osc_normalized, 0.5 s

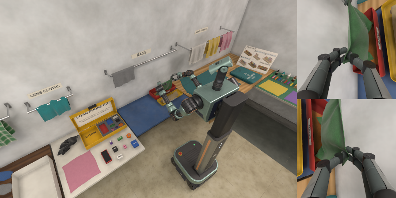R 711 -111 986, 70 49 -52, 57 5 82, 0, tips 0 -6 146, 12 4 147, -12 5 148. L 686 80 985, 72 -51 -47, -57 -5 -82, 0, tips 0 7 147, 12 -6 148, -12 -4 148. Base. Camera -457 884 2072, 63 -36 -69, -51 -86 -3

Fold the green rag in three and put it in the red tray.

[0.027, 0.000, 0.060, 0.000, -0.028, 0.014, 1.00, 0.000, 0.000, 0.000, 0.000, 0.000, 0.000, 0.000, 0.000, 0.000, 0.031, 0.005, 0.066, 0.013, -0.020, 0.011, 1.00, 0.000, 0.000, 0.000, 0.000, 0.000, 0.000, 0.000, 0.000, 0.000, 0.000, 0.000, 0.000]
